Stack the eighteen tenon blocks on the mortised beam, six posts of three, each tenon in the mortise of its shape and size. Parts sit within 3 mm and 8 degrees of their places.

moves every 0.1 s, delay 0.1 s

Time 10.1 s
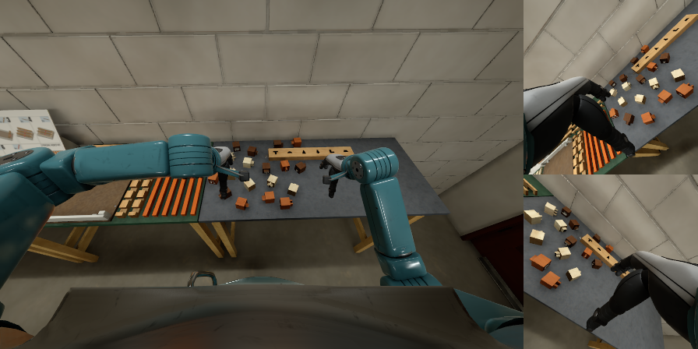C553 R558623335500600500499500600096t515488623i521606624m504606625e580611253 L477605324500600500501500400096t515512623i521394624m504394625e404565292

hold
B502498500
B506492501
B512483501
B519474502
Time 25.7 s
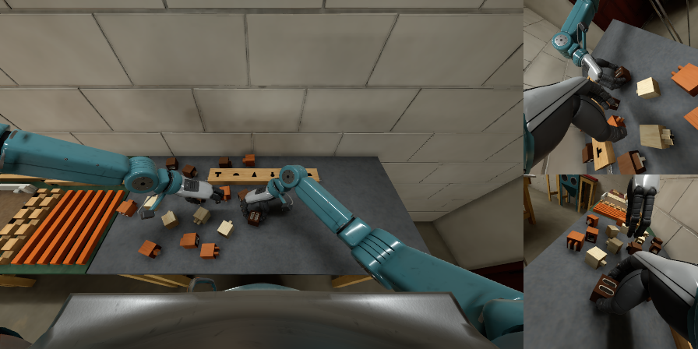C553 R496652314491594467404500526035t515520624i521570625m504571625e567605271 L456634321499597524400500494051t515486624i521420625m504420625e387540281

R499489500t503527493i500481495m500490497 L491503507518527498500e478544468
R500484501 L491503509519529496500e485542471
R501483500 L491505510518528495500e493535479
R501485500 L491506510517526494500
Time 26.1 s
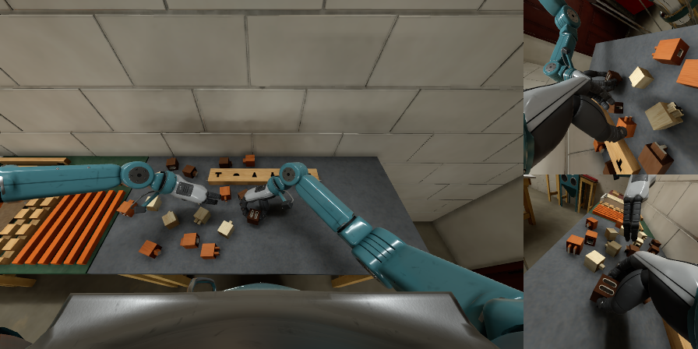C553 R496647315491594467404500526034t515521624i522569626m504570625e569605272 L454635325516588545406501533051t515486624i521420625m504420625e380557270

R500489500 L493506509514521494500
L495508508510515495500
L497507506506509497500
L499504503
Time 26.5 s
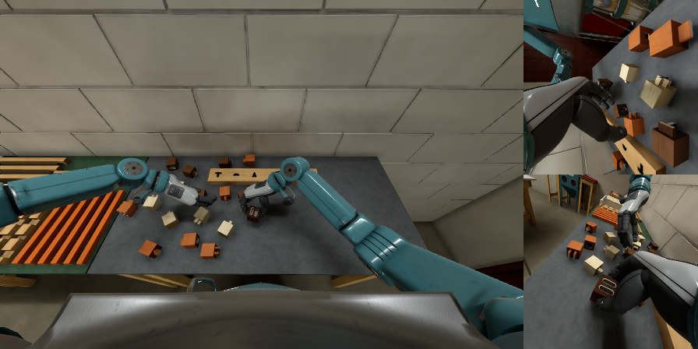C553 R496644314491594467404500526034t515521624i522569626m504570625e569604272 L452637328536578552418500557051t515486624i521420625m504420625e382564268

hold
hold
R506495508500503500500 L508502501501503499500
R513490517500508500500e513494507 L517505502503508497500
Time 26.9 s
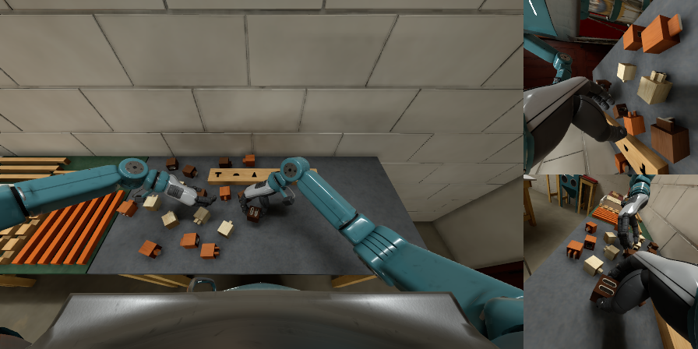C553 R496644315491594467404500526034t515521624i522569626m504570625e569604272 L451638329537577552419500559051t515486624i521420625m504420625e382564269

R523487528500517500500e523492507 L528508503505514495500
R530488536500525499500 L536510504507520494500e527525518
R534490540499532499500 L539514507506520494500e535532519
R534493541499535499500 L537517508505517494500e539530518
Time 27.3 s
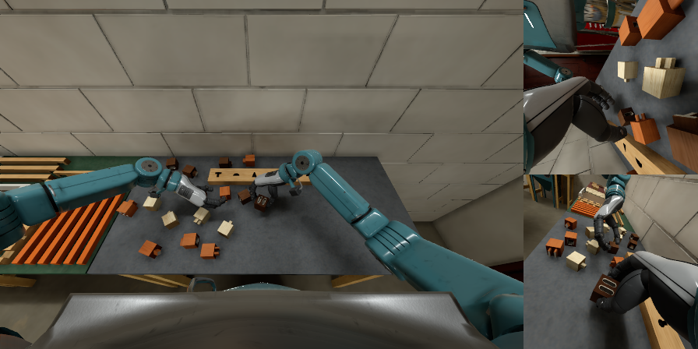C553 R504639325484594470412500548034t515521624i522569626m504570625e576602274 L463641330552570548432500573051t515486624i521420625m504420625e389571274

R534496541499536500500 L528515507503511496500
R534498541499537500500 L519511505502505498500
R534501541499537499500 L509506502
R534504541499536499500
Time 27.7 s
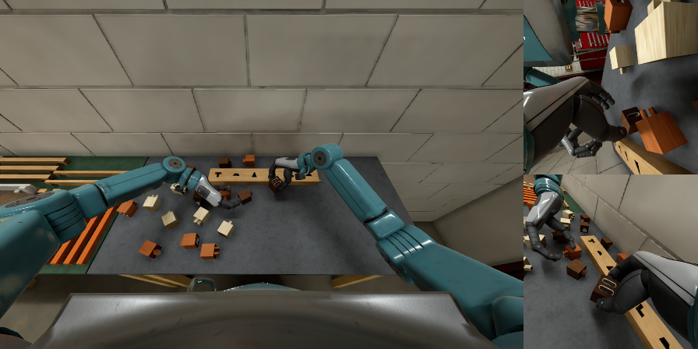C553 R518637343471593480448502585034t515521624i522569626m504570625e581602272 L475646333564564541446500584051t515486624i521420625m504420625e403581280

R532507540500533500500
R530510538500528500500
R522512528500518499500
R513512517500509499500 L500500501
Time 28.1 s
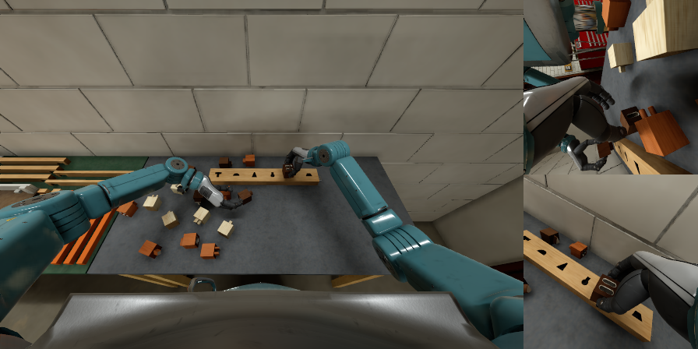C553 R531639361464593494493504600034t515521624i522569626m504570625e578602273 L476647333564564542446500584051t515486624i521420625m504420625e403581281

R506510508
R502507502
hold
hold
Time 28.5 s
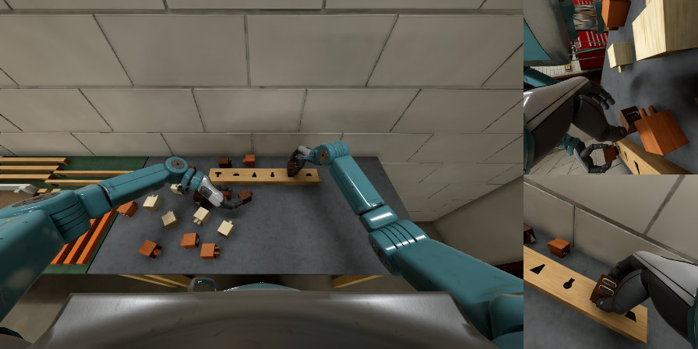C553 R535643366464593497501504600034t515521624i522569626m504570625e577601275 L476647333564564542446500584051t515486624i521420625m504420625e403581281

R499500500t504527492i498482494m501491497
hold
hold
hold
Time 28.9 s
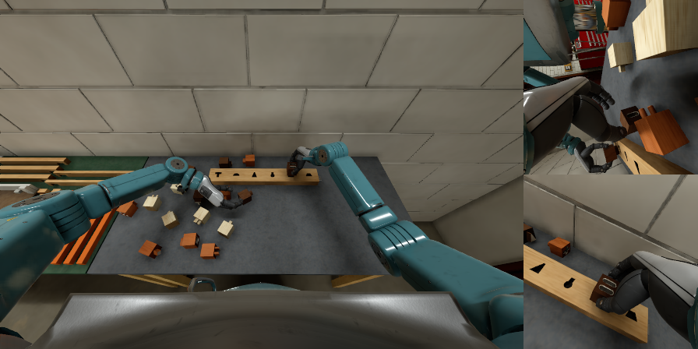C553 R535644366465593497501504600034t516521624i520569625m504570625e576601275 L476647333564564542446500584051t515486624i521420625m504420625e403581281

R500502500500501500500
R499504500
R499505500
R500505500
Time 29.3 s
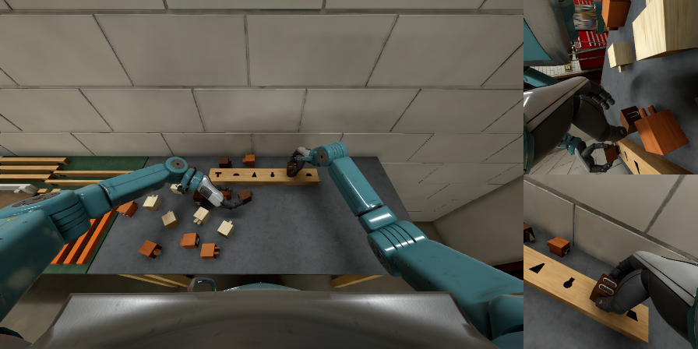C553 R535644366465593497502504600034t517521624i520570625m505570625e576602274 L476647333564564542446500584051t515486624i521420625m504420625e403581281

R500507500
R500508500
R500510500
R499512499t501527493i500482495m500492498
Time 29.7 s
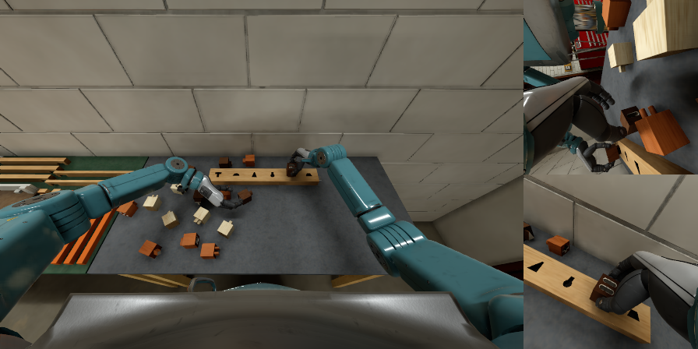C553 R535646366464593497502503600034t516520624i520569625m505570625e576602275 L476647333564564542446500584051t515486624i521420625m504420625e403581281

R499512499
R499506499500500500500
R500501499
hold
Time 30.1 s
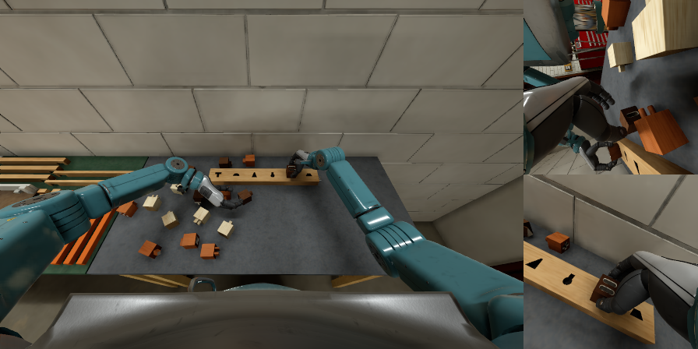C553 R535649366464593497502504600034t515520624i521569625m504570625e575602274 L476647333564564542446500584051t515486624i521420625m504420625e403581281

Rt502521495i500487496m500494498 L501501501
Rt501507499i500496499m500498499 L505506503
Rt500499500i500501500m500501500 L510511506
R500500500t500499500i500501500m500501500 L513515508
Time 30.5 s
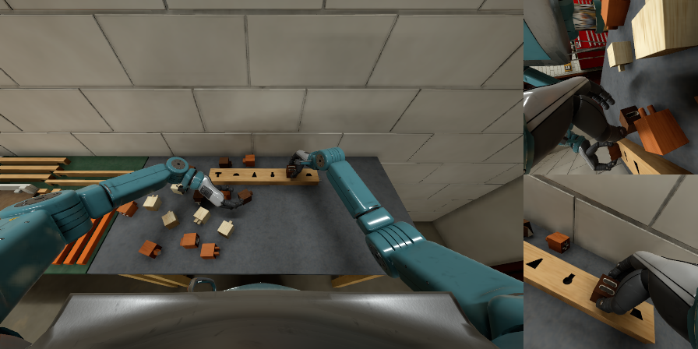C553 R535649366465593497502503600036t515519624i521570625m504570625e575602274 L478649334564564542446500584051t515486624i521420625m504420625e407583282

Rt500499500i500502500m500502500 L514516508t500497500i500503500m500503500
Rt500498500i500502500m500502500 L512514507t500495500i500505500m500505500
R500498500t500495500i500507500m500506500 L509511506
R503490500t500494500i500508500m500507500 L505506503t500496500i500505500m500505500
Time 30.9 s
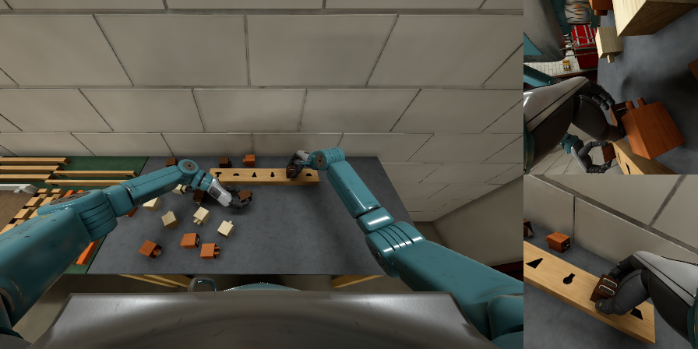C553 R535649366465593497502504600040t515517625i521572625m504572625e575602274 L482654337565564541446500584047t515484624i521423625m504422625e414586284

R507482499500499500500t500497500m500506500 Lt500496500i500505500m500505500
R512477490500493497500 Li500505500m500505500
R515476480501486493500 Lt500501500i500505500m500505500
R516483473502478489500 Lt500496499i500502499m500501499
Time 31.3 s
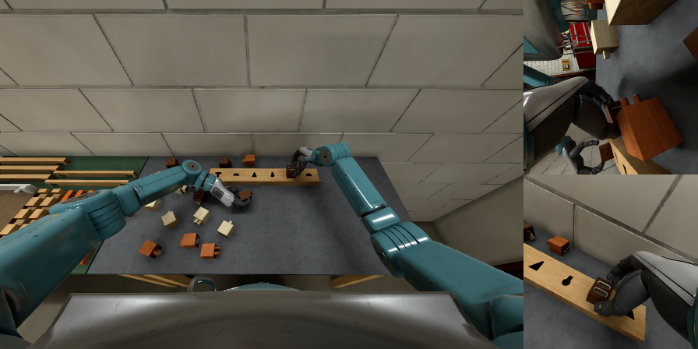C553 R538641363468595496495503600052t515513625i521579625m504579625e582601273 L484656337564564542446500584038t515481624i521428625m504428625e417586285

R514490470503472486500t500499500i500502500m500502500 L500499501t501485497i500508498m500503499
R511496470504469485500t500497500i500504500m500504500 L500496501t502474494i499512497m501505498
R510498471506469486500i500504500m500504500 L500492500t502473493i499515496m501507498
R509499475506472488500 L500487500i499517496m500509497
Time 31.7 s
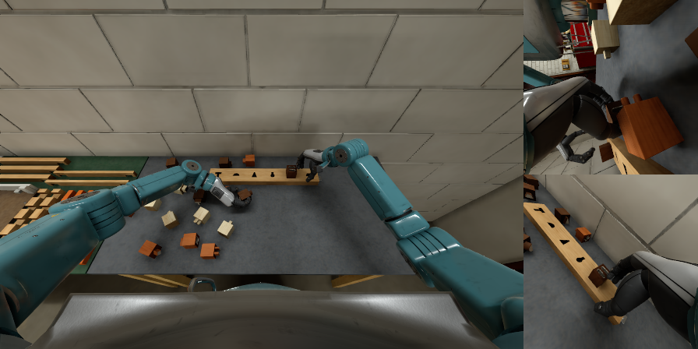C553 R544637352487599493462502593054t515512625i521581625m504581625e591599270 L484655338564564542446500584035t516479624i521429625m504428625e416586285

R507499480506477491500 L500483500m500510497
R504500486504484494500t500499500 L500484500
R503500491503490496500 L500487500
R502500495501495498500 L500492500
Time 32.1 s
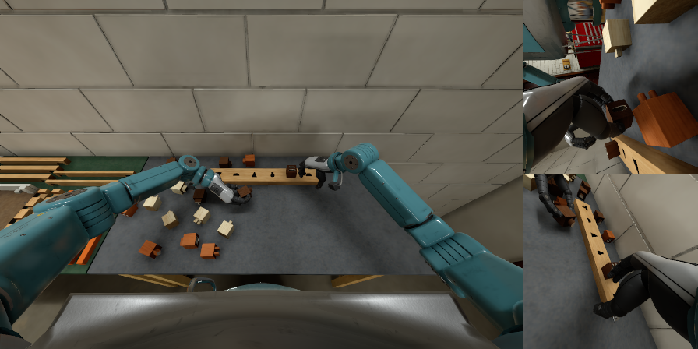C553 R548637344503600500434502575059t515510625i521584625m504584625e600597266 L484649337564564542446500584035t516478624i521429625m504429625e412584284

hold
hold
hold
L499494491499497501500
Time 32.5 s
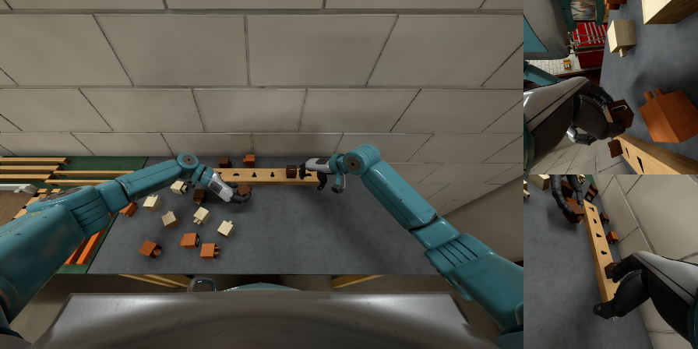C553 R549637343504600501431502572059t515510625i521584625m504584625e601597265 L484647337564564542446500584035t516478624i521429625m504429625e411583284

L499488481498493503500
L498484473496484506500
L498484471493476508500e461475486
L499486478492475507500e472470496
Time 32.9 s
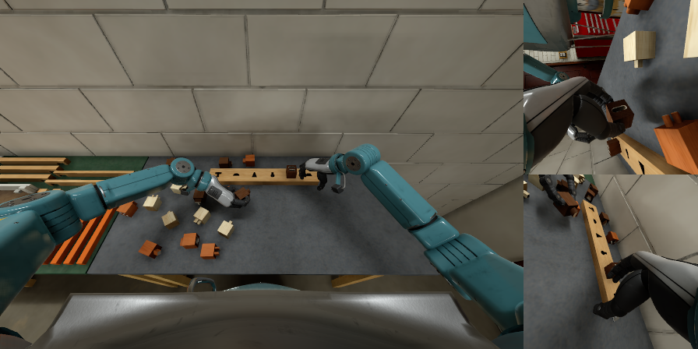C553 R549637343504600501431502572059t515510625i521584625m504584625e601597266 L482642328548572550429499570034t516478624i521429625m504429625e397576279

L500490486491477505500e486468507
L500493492490479505500e496466515
L500494495490480504500e502468517
L500495498490482503500e503479512
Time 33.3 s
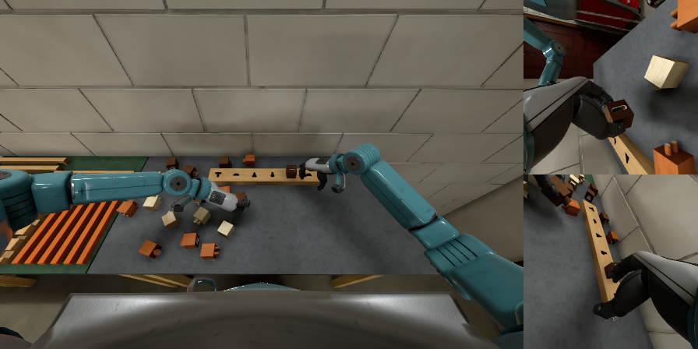C553 R549637343504600501431502572059t515510625i521584625m504584625e601597265 L481639324526581552410500544034t516478624i521429625m504429625e393563283

L500495499490483503500e502497503
L500496501489481504500e499511495
L499496506486475503500
L498496510483470502500
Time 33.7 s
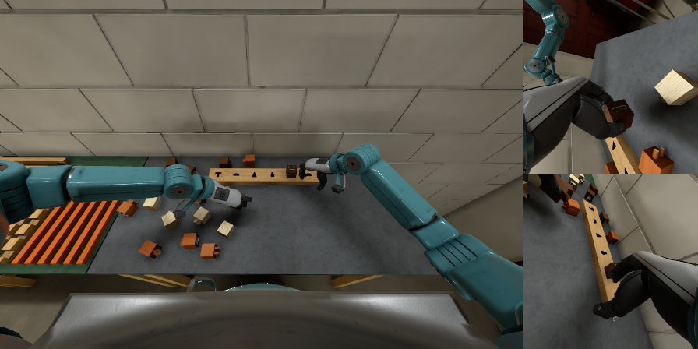C553 R548637343504600501431502572059t515510625i521584625m504584625e601597265 L481637324510589545402500522034t516478624i521429625m504429625e394563283

L498496514481468500500
L497496516481468498500
L496497518481468496500
L495499519481469494500
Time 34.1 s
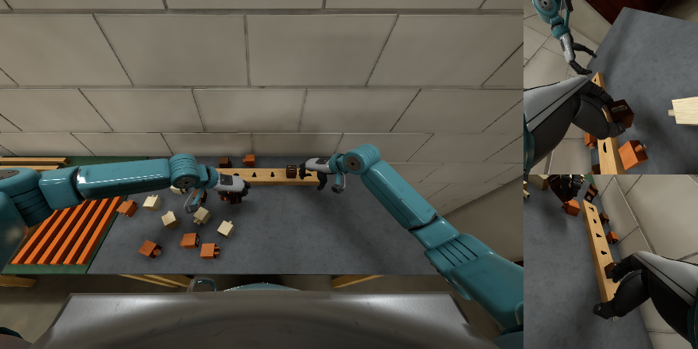C553 R548637343504600501431502572059t515510625i521584625m504584625e601597265 L479636329496598520403501475034t516478624i521429625m504429625e396567283

L494500521481469491500
L494500523482469489500
L494501524484469487500
L493502525486470486500
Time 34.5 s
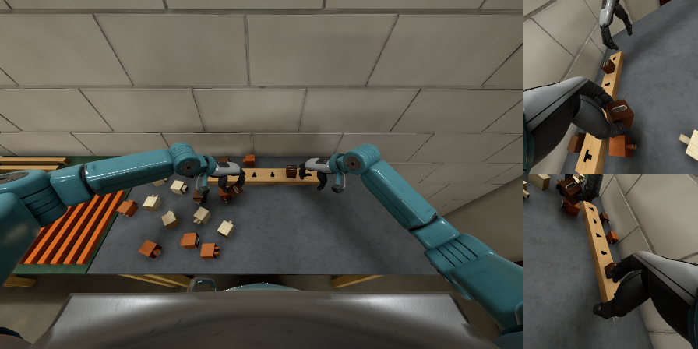C553 R549637343504600501431502572059t515510625i521584625m504584625e601597265 L477636337507599492424500435034t516478624i521429625m504429625e398570284

L491503526488470484500e501507496
L491503528489470482500e501508495
L491505530491470481500e502513494
L491508530493471480500e504517493
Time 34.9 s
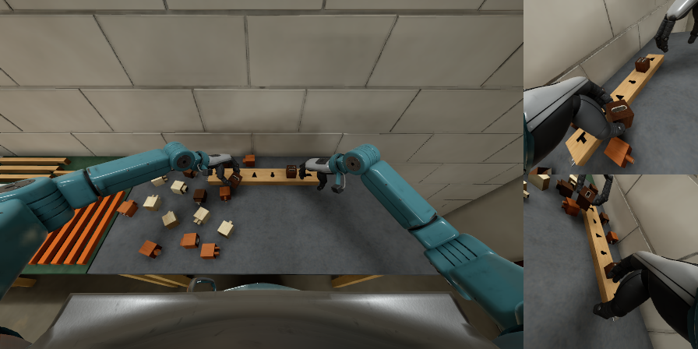C553 R548637343504600501431502572059t515510625i521584625m504584625e601597266 L474637350541590485465500406034t516478624i521429625m504429625e400575282

L491509533496473481500e508517495
L492511533498477484500e513516498
L494513526500485489500e515513501
L496512517501492495500
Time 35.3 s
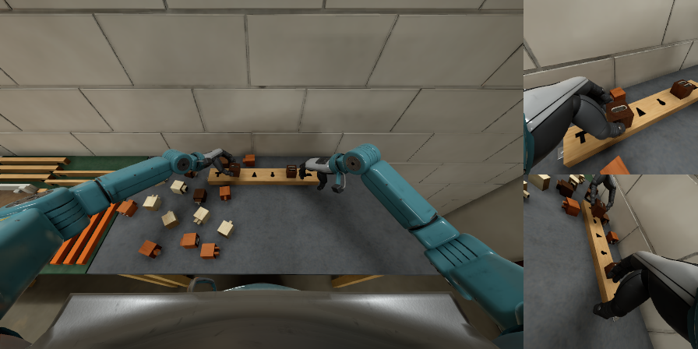C553 R549637343504600501431502572059t515510625i521584625m504584625e601597265 L472641363564577498497500400034t516478624i521429625m504429625e404581281

L498509508
L500506503t501474493m500508498
hold
hold
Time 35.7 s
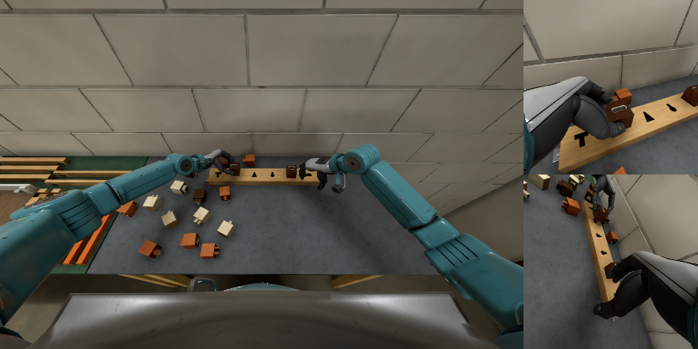C553 R549637343504600501431502572059t515510625i521584625m504584625e601597266 L471644365565576500499500400035t515478624i521429625m504429625e407583282

L500500500500499500500
hold
hold
L501501499499499500500
